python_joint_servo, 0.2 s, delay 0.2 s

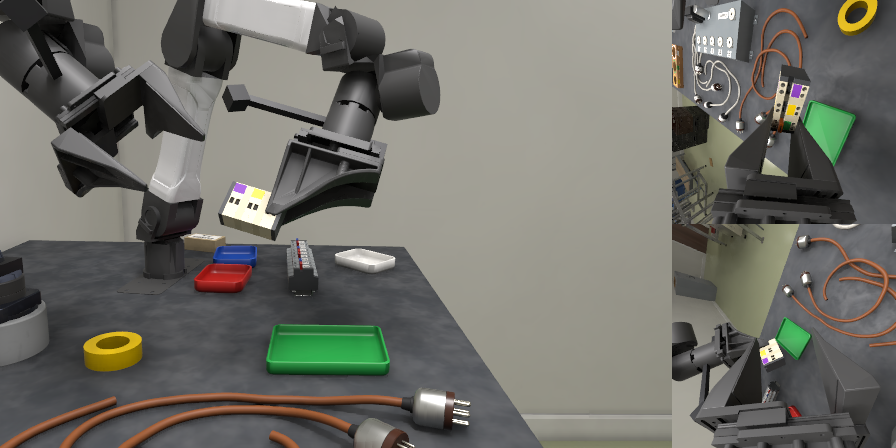R joints 85 1 99 79 143 -43, 233 -66 230, 79 -5 -61, -50 -63 -59, 66. L joints 27 17 87 66 49 35, 308 25 168, -19 -65 -74, -14 76 -63, 24. Camera 426 -495 264, -10 97 -20, 99 11 3
right.servo_j([1.489, 0.020, 1.732, 1.371, 2.489, -0.751])
right.gripper.move(0.066)
left.servo_j([0.473, 0.300, 1.515, 1.154, 0.847, 0.613])
left.gripper.move(0.024)

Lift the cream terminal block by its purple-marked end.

right.servo_j([1.615, -0.020, 1.766, 1.287, 2.542, -1.043])
left.servo_j([0.508, 0.178, 1.717, 0.925, 0.665, 1.079])
left.gripper.move(0.020)
